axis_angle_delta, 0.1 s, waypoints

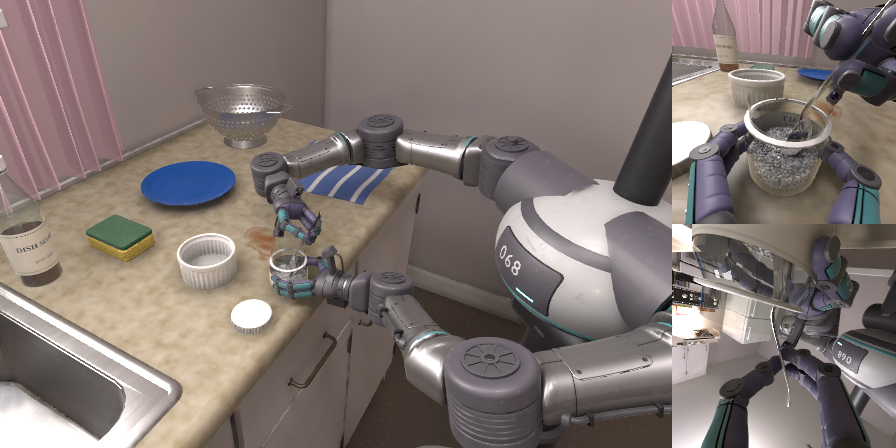R 350 -185 89, -16 98 -11, -92 -19 -35, 0, tips 0 -6 95, 8 3 96, -8 4 95. L 380 -186 24, 69 -71 -15, -72 -69 0, 51, tips 0 32 95, 8 -30 96, -8 -30 96. Camera 482 349 485, -26 -79 -56, -96 29 4

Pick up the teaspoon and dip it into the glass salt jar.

right position: -0.6 0.2 -0.8; rotation: -0.20 -0.98 0.00 12.4; thumb: 0.0 1.0 -0.5; index: 0.0 -0.8 -0.4; middle: 0.0 -0.7 -0.3
left position: 0.0 0.0 0.0; gripper: 3.7; thumb: 0.0 -3.9 -1.5; index: 0.0 3.3 -0.9; middle: 0.0 3.3 -0.9
